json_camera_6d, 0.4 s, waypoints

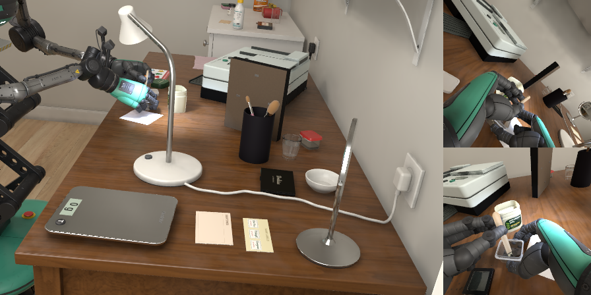R -235 -136 1510, 16 38 91, 95 18 -25, 32, tips 15 21 124, 24 67 125, 7 68 125, -10 43 56, -22 42 51. L -232 -211 1495, 50 51 -70, -84 10 -53, 0, tips 15 -42 124, 24 -54 125, 7 -53 125, -11 -43 56, -22 -42 51. Base. Camera 529, 9 -91 -41
{"right": {"position": [-0.235, -0.136, 1.510], "rotation": [0.261, -0.905, 0.336, 0.951, 0.182, -0.249], "gripper": 0.032, "thumb": [0.015, 0.021, 0.124], "index": [0.024, 0.067, 0.125], "middle": [0.007, 0.068, 0.125], "ring": [-0.010, 0.043, 0.056], "little": [-0.022, 0.042, 0.051]}, "left": {"position": [-0.232, -0.211, 1.495], "rotation": [0.206, -0.856, -0.475, -0.840, 0.095, -0.535], "gripper": 0.000, "thumb": [0.015, -0.042, 0.124], "index": [0.024, -0.054, 0.125], "middle": [0.007, -0.053, 0.125], "ring": [-0.011, -0.043, 0.056], "little": [-0.022, -0.042, 0.051]}, "base": [0.000, 0.000, 0.000]}

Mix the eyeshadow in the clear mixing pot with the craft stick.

{"right": {"position": [-0.235, -0.136, 1.510], "rotation": [0.260, -0.905, 0.336, 0.951, 0.181, -0.249], "gripper": 0.018, "thumb": [0.016, 0.042, 0.119], "index": [0.023, 0.058, 0.123], "middle": [0.006, 0.059, 0.121], "ring": [-0.010, 0.042, 0.056], "little": [-0.021, 0.042, 0.051]}, "left": {"position": [-0.228, -0.214, 1.498], "rotation": [0.136, -0.821, -0.555, -0.851, 0.190, -0.490], "gripper": 0.000, "thumb": [0.016, -0.058, 0.118], "index": [0.022, -0.046, 0.122], "middle": [0.006, -0.044, 0.120], "ring": [-0.010, -0.042, 0.056], "little": [-0.022, -0.042, 0.051]}, "base": [0.000, 0.000, 0.000]}
